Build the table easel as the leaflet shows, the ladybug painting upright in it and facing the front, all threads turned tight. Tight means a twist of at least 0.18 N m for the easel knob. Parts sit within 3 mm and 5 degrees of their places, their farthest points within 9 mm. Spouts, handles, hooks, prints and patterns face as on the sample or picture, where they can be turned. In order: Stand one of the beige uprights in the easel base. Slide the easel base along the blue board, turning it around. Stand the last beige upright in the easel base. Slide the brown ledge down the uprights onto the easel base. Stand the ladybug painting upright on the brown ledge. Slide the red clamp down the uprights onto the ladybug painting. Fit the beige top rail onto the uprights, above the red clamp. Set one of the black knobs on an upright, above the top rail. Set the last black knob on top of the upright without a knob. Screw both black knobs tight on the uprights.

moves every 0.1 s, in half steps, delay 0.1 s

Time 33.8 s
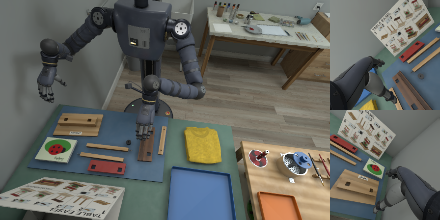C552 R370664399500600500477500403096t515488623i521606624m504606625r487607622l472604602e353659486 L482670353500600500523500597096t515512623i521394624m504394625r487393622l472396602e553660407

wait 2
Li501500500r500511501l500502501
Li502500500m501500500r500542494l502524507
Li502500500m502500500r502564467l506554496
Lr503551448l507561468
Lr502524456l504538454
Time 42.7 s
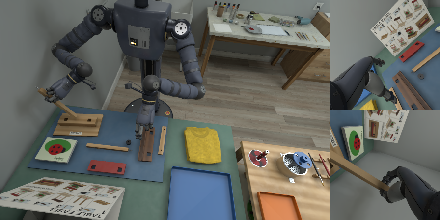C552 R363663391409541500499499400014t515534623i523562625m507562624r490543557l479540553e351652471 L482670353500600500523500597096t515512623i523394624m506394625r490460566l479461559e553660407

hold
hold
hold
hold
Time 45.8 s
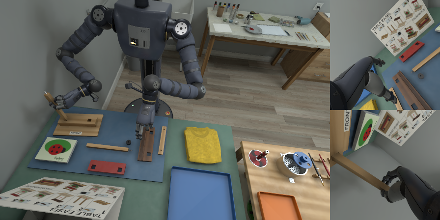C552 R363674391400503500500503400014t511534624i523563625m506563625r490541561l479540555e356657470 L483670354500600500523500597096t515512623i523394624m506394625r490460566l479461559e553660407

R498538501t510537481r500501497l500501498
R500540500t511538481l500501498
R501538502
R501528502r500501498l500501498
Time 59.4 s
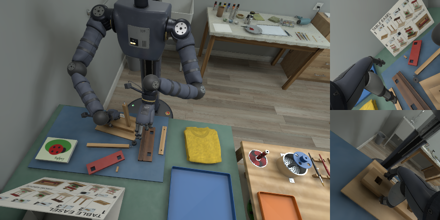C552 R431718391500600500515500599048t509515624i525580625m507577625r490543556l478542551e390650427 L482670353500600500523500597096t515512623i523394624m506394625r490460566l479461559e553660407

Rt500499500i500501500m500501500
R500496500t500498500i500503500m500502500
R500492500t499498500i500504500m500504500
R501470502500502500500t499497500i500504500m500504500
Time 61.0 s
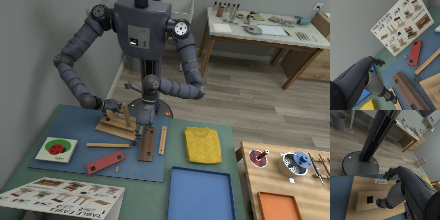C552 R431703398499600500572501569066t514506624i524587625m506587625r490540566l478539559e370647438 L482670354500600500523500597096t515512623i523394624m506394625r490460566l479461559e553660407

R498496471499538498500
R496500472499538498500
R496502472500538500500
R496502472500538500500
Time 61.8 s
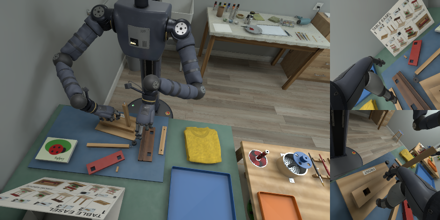C552 R430703385500600501598500519066t514506624i524587625m506587625r490540566l478539559e366649443 L482670354500600500523500597096t515512623i523394624m506394625r490460566l479461559e553660407

R499504473498538501500
R499504473499538498500
R496504472499538498500
R496504472498538501500
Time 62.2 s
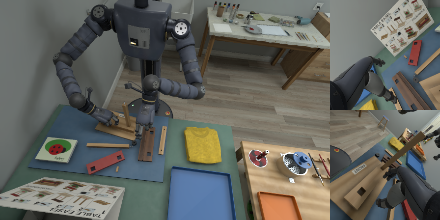C552 R430703380500600501600500490066t514506624i524587625m506587625r490540566l478539559e365650445 L482670354500600500523500597096t515512623i523394624m506394625r490460566l479461559e553660407

R497504474498538501500
R499506473500536500500
R499506473500538500500
R499506473500538500500
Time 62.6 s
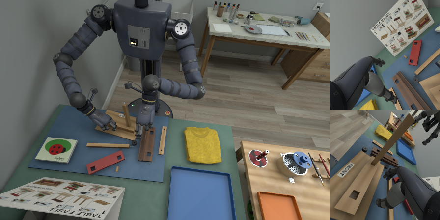C552 R429705374500600501593500463066t514506624i524587625m506587625r490540566l478539559e364650446 L482670354500600500523500597096t515512623i523394624m506394625r490460566l479461559e553660407

R497506474498538501500
R497506474498538501500e501498497
R497506474500538500500
R496506472500538500500
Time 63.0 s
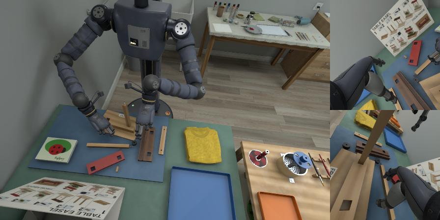C552 R429706368500600500579501438066t514506624i524587625m506587625r490540566l478539559e365651447 L482670354500600500523500597096t515512623i523394624m506394625r490460566l479461559e553660407

R499508473500538500500
R499508473498538501500
R497508474498538501500
R497508474500538500500
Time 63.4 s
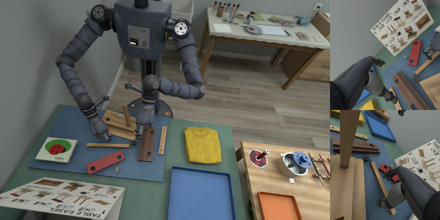C552 R428708362500600500558500419066t514506624i524587625m506587625r490540566l478539559e367653446 L482670354500600500523500597096t515512623i523394624m506394625r490460566l479461559e553660407

R497510474500538500500
R498512476500538500500
R498512476500538500500
R499512482498538501500
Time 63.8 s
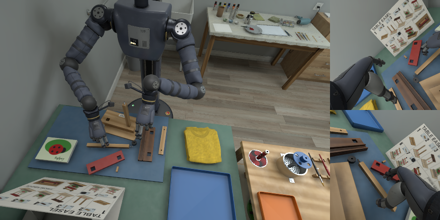C552 R428710356500600501533501406066t514506624i524587625m506587625r490540566l478539559e371656444 L482670354500600500523500597096t515512623i523394624m506394625r490460566l479461559e553660407

R499512485498538501500
R499512489500538500500
R501510493500536500500
R501506497500524500500
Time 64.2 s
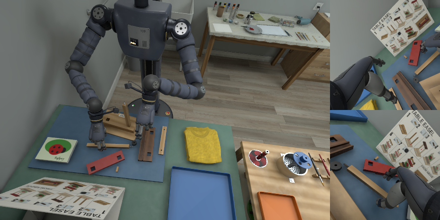C552 R427713353500600500506500400066t514506624i524587625m506587625r490540566l478539559e377660443 L482670354500600500523500597096t515512623i523394624m506394625r490460566l479461559e553660407

hold
hold
hold
R498524501499498503500t501510500i500492500m500492500
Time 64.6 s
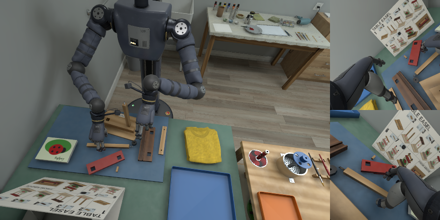C552 R427713353500600500498500400066t514506624i524587625m506587625r490540566l478539559e379662443 L482670354500600500523500597096t515512623i523394624m506394625r490460566l479461559e553660407

R498544501t501513500i500488500m500488500
R498536501t500513500i500488500m500488500
Rt500503500i500498500m500499500
R500500500t501515498i499493499m500494499r500501498l501500499
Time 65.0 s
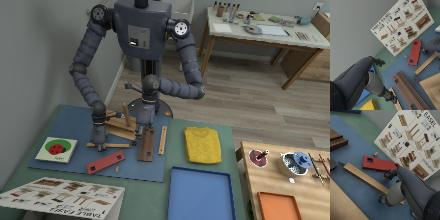C552 R427719353499600500499500400042t515519624i524575625m506575625r490540566l478539559e381664444 L482670353500600500523500597096t515512623i523394624m506394625r490460566l479461559e553660407

R501502502t500502500i500497500m500497500r500500501l501500500
R500516500t500503500m500497500r500500501e501498497
R500528500t501514497i500491499m500491498r500500499l500500499
R500522500t500497500i501500500m500500501r499500500l500500501
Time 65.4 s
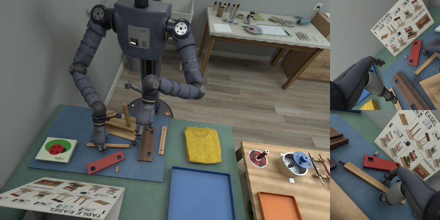C552 R427722353499600500499500400034t515524624i523572625m506573625r490540566l479539559e381664444 L482670354500600500523500597096t515512623i523394624m506394625r490460566l479461559e553660407

Ri500502500m500501501
Rr500500501l500500501
Rt499496501
Rt500503501i500496500m500495500
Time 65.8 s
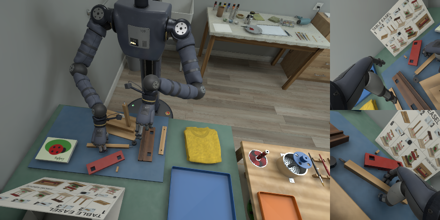C552 R427723353499600500499500400036t515522624i524572625m506572625r490540566l479539560e382664444 L482670354500600500523500597096t515512623i523394624m506394625r490460566l479461559e553660407

Rt500512500i500489500m500488500
Rt500512500i500489500m500488500
Rt500507500i500494500m500498500
Rt501507498i499498499m500498498r500500499l500500499
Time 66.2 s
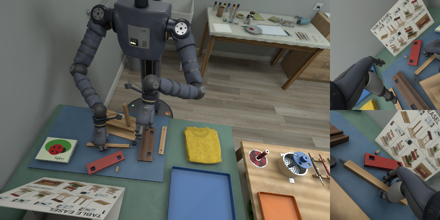C552 R427723353499600500499500400018t515530625i524563626m506563626r490540566l479539560e382664444 L482670354500600500523500597096t515512623i523394624m506394625r490460566l479461559e553660407

Rt502521492i499493497m499491495r500500497l500500497
Rt504533484i498485494m499484492l501500497
Rt504532484i498483493m499483492r500500497
R500494500t504532484i497480492m499481491r500500497l501501498
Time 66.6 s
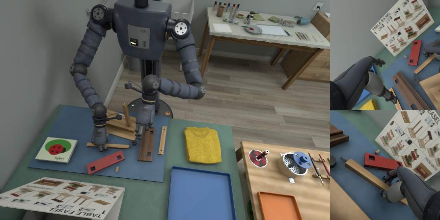C552 R427724353499600500499500400014t516534623i524563625m506563625r490540563l479539557e382664444 L482670353500600500523500597096t515512623i523394624m506394625r490460566l479461559e553660407

R498472501499500498500l501501498
R496448500498500492500r500500497l500500498
R492448502498502479500r500500497l500500498
R490464503496504468500
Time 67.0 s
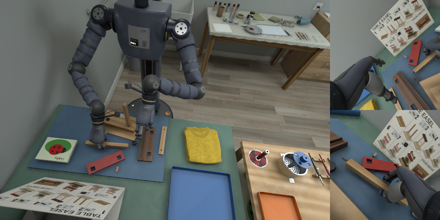C552 R427716353504600499499499400014t516534623i523563625m506562625r490540560l479540555e379663444 L482670353500600500523500597096t515512623i523394624m506394625r490460566l479461559e553660407

R486474503494506464500t503533484r500501497l500501498
R486474503494506463500
R486472503495506462500
R487474505495504462500r499501499l500501499
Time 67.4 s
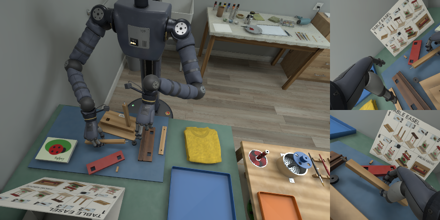C552 R425710354530595494494496400014t516534623i523563625m506562625r490541557l479541552e373663450 L482670354500600500523500597096t515512623i523394624m506394625r490460566l479461559e553660407

R487474505493504461500
R487478505493506461500
R487478505495506462500r500502499
R488478504495504462500
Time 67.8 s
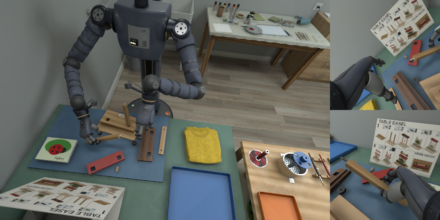C552 R423705354555583489489494401014t516534623i523563625m506562625r490542557l478542552e368664457 L482670354500600500523500597096t515512623i523394624m506394625r490460566l479461559e553660407

R487476505495504462500e481498524
R488476507495506462500e485502524
R489478508495506462500
R492480511495506462500
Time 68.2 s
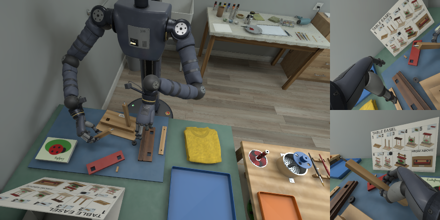C552 R421699355575564484483494402014t516534623i523563625m506562625r490543556l478542551e364664463 L482670353500600500523500597096t515512623i523394624m506394625r490460566l479461559e553660407

R491480514494506463500
R492480515494504463500
R493478522495504462500
R496474534495504462500t502532484l500500499
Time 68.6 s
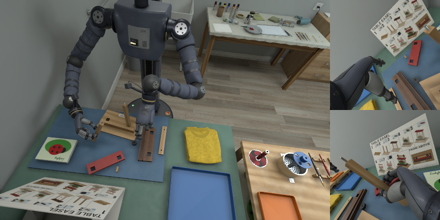C552 R420694358589540478478495403014t516534623i523563625m506562625r490543556l478542551e366669469 L482670354500600500523500597096t515512623i523394624m506394625r490460566l479461559e553660407

R498472564494506467500
R502472592494504472500
R504476609496504472500
R507484610496502472500
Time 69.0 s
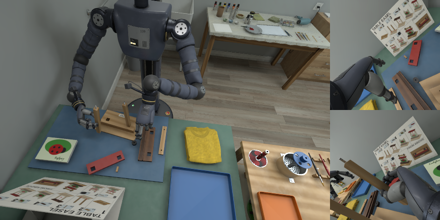C552 R420687376595515473473498404014t514534623i523562625m506562625r490543556l478542551e370677491 L482670354500600500523500597096t515512623i523394624m506394625r490460566l479461559e553660407

R511490601496502472500e536518605
R511492583496502475500e543516588
R508496548496502484500e532510551
R504500516e516506517
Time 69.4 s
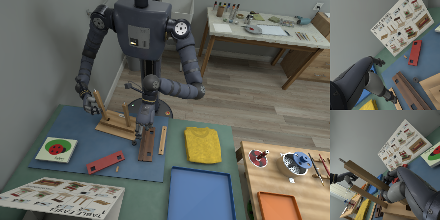C552 R421684393596500470470500404014t514534623i523562625m506562625r490543556l478542551e376679507 L482670354500600500523500597096t515512623i523394624m506394625r490460566l479461559e553660407

Re504502500
R500502500502498499500
R500500500
hold
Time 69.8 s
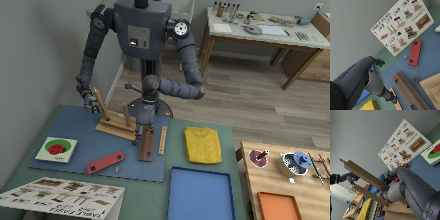C552 R422684393596498471471500404014t514534623i523562625m506562625r490543556l478542551e377680510 L482670353500600500523500597096t515512623i523394624m506394625r490460566l479461559e553660407

Rm500482492l502498503
hold
Rl502498503
Rl501498502
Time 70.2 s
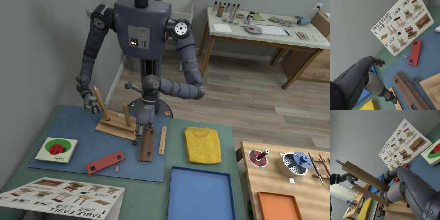C552 R422684393596498471471500404014t514534623i523562625m508563625r490543556l479540553e377680509 L482670354500600500523500597096t515512623i523394624m506394625r490460566l479461559e553660407

Rt505533484i497483493m497481491
hold
hold
hold
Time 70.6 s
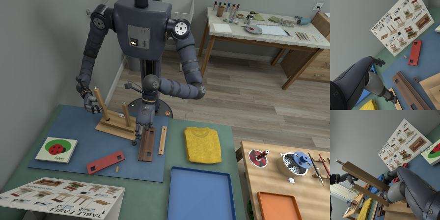C552 R422684393596498471471500404014t513534623i522562625m506563625r490543556l479538554e377680509 L482670354500600500523500597096t515512623i523394624m506394625r490460566l479461559e553660407

hold
hold
R504510503504504503500
R505520504510508506500
R505516504
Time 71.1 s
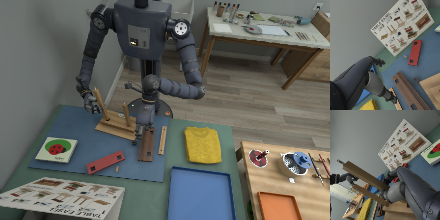C552 R422685393595499470470501405014t513534623i522562625m506563625r490543556l479538554e377679510 L482670354500600500523500597096t515512623i523394624m506394625r490460566l479461559e553660407

hold
hold
hold
R499500498500502500500
R499502498503502501500
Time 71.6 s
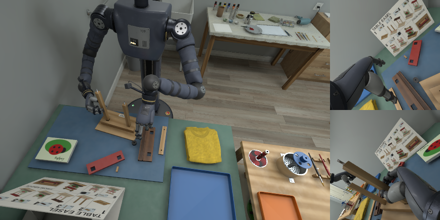C552 R422687394595502468467504406014t513534623i522562625m506563625r490543556l479538554e376679511 L482670354500600500523500597096t515512623i523394624m506394625r490460566l479461559e553660407

R500506500
R500510500500500500500
R500514500
R500514500
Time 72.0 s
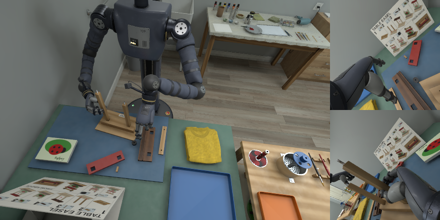C552 R422689393594502467467505406014t513534623i522562625m506563625r490543556l479538554e376679511 L482670354500600500523500597096t515512623i523394624m506394625r490460566l479461559e553660407

R501510502
hold
hold
hold
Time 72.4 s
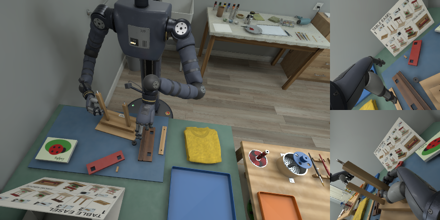C552 R422690393594502467467504406014t514533623i522562625m506562625r490543556l479538554e378680511 L482670354500600500523500597096t515512623i523394624m506394625r490460566l479461559e553660407

R500516500t502513497i501496499m500494498r500497509l500501504
R500526500t504526490i500489496m499487494r500497506l500502502
R498530501t505537482i498483493m499481491r500499502l500502500
R499532503l501501497
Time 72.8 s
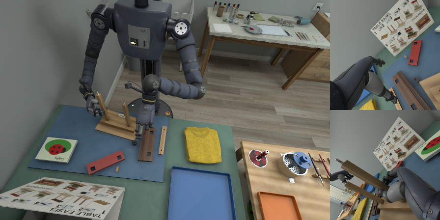C552 R422692393594502467467504406015t518534624i524563625m507563625r490540562l479539557e379681510 L482670354500600500523500597096t515512623i523394624m506394625r490460566l479461559e553660407

R499534503t501537482i497482493m498480490r500500497l500500498
R501534502r500501497l500500498
R500534500
R500534500t499537481r500501498l500501498
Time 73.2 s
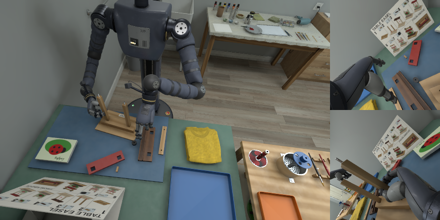C552 R422697393594501467467504406014t519534624i523563625m509563625r490541558l479540554e383683510 L482670354500600500523500597096t515512623i523394624m506394625r490460566l479461559e553660407

hold
R499516503r500501498
hold
Rl500501499
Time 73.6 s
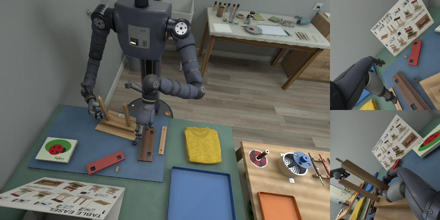C552 R422699393594501467467503406014t519534624i523563625m509563625r490542557l478541552e385684510 L482670354500600500523500597096t515512623i523394624m506394625r490460566l479461559e553660407

hold
R498520501
R498522501t498536481
Rt501537481
R500522500
